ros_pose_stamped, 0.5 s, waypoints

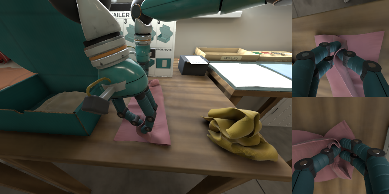R 583 -91 20, -1 0 -100, 96 -28 -1, 0, tips 0 -8 145, 12 7 147, -12 6 146. L 337 -40 45, -14 -26 -95, 45 84 -30, 0, tips 0 1 145, 12 -7 147, -12 -3 147. Base. Head -12 38. Camera 190 -18 240, 77 -16 -61, -21 -98 0
right_pose: {position: {x: 0.5832, y: -0.0908, z: 0.0203}, orientation: {x: -0.800, y: -0.599, z: 0.002, w: 0.003}}
right_gripper: {position: 0.0000}
right_thumb: {thumb_x: 0.0000, thumb_y: -0.0079, thumb_z: 0.1454}
right_index: {index_x: 0.0115, index_y: 0.0072, index_z: 0.1470}
right_middle: {middle_x: -0.0115, middle_y: 0.0061, middle_z: 0.1464}
left_pose: {position: {x: 0.3366, y: -0.0397, z: 0.0453}, orientation: {x: -0.242, y: -0.958, z: 0.147, w: 0.037}}
left_gripper: {position: 0.0000}
left_thumb: {thumb_x: 0.0000, thumb_y: 0.0015, thumb_z: 0.1454}
left_index: {index_x: 0.0115, index_y: -0.0067, index_z: 0.1472}
left_middle: {middle_x: -0.0115, middle_y: -0.0028, middle_z: 0.1466}
base: {forward: 0.0000, left: 0.0000, turn_left: 0.000}
head: {pan: -0.210, tilt: 0.662}

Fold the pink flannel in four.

right_pose: {position: {x: 0.5892, y: -0.0927, z: 0.0190}, orientation: {x: -0.801, y: -0.599, z: 0.000, w: 0.001}}
right_thumb: {thumb_x: 0.0000, thumb_y: -0.0054, thumb_z: 0.1445}
right_index: {index_x: 0.0115, index_y: 0.0036, index_z: 0.1454}
right_middle: {middle_x: -0.0115, middle_y: 0.0038, middle_z: 0.1456}
left_pose: {position: {x: 0.3366, y: -0.0397, z: 0.0453}, orientation: {x: -0.242, y: -0.958, z: 0.148, w: 0.037}}
left_thumb: {thumb_x: 0.0000, thumb_y: -0.0208, thumb_z: 0.1311}
left_index: {index_x: 0.0115, index_y: 0.0125, index_z: 0.1379}
left_middle: {middle_x: -0.0115, middle_y: 0.0145, middle_z: 0.1369}
